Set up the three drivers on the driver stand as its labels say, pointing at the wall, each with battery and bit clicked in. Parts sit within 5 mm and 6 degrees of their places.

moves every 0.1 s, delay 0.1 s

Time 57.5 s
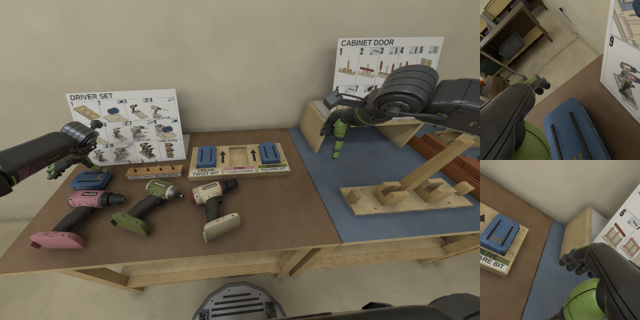C546 R564575345500600499508501600092t515493625i521600626m504601626r487601621l473598605e622528271 L350617353496600502600504505096t515537606i521370607m504370608r488369604l470377586e379554278

hold
hold
hold
L500505498499500501500t500495505i500506505m500505505r500505505l502505506
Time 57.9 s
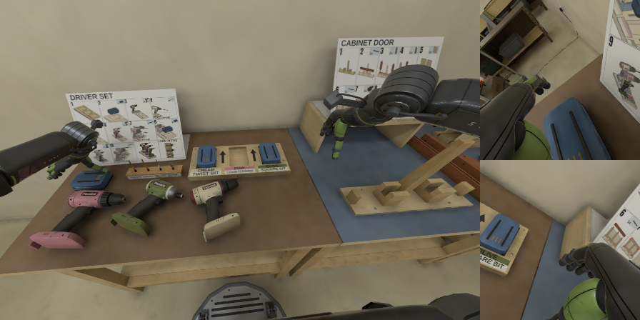C546 R564575345500600499509501600092t515493625i521600626m504601626r487601621l473598605e622528271 L350617353496600502600504506096t515537606i521370607m504370608r488369604l470377586e379554278

L500511497
L501516497499501500500m500505504l502505506
L501517498t500497503i500505504m500506504r500505504l501505505
L501512498t500497502i500505504m500505504r500505504l500505504
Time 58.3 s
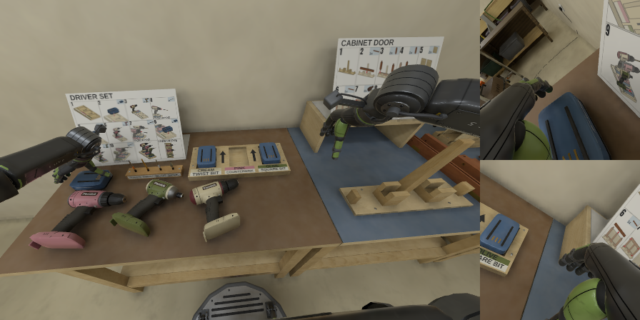C546 R564575346500600499508501600092t515493625i521600626m504601626r487601621l473598605e622528271 L350623352496600500600504505096t515532611i521376612m504375613r488374609l472383592e379556278

L500504499t500497502i500505504m500505504r500505504l500505504
L500500499t500496502i500505504m500505504r500505504l500505504
Li500505504m500505504r500505504l500505504
Lt500496502i500506503m500505503r500506504l500505504
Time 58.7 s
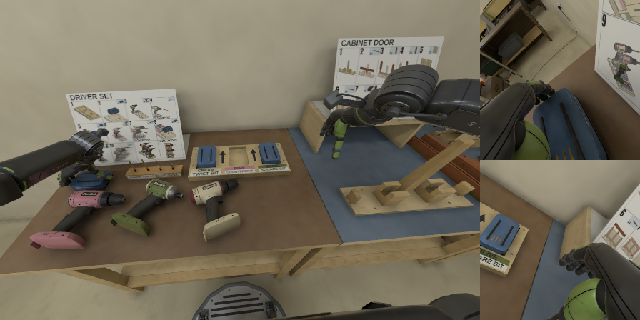C546 R564575345500600499508501600092t515493625i521600626m504601626r487601621l473598605e622528271 L350625352496600500600504505096t516527614i521382617m504381618r488381614l472389598e380557279

Lt499496503i500507504m500505503r500506504l500504503
Lt500496503i500506503m500506503r500506503l500506504
Lt500496503m500505503r500506503
Lt500495503i500499500m500505503r500506503l500504503
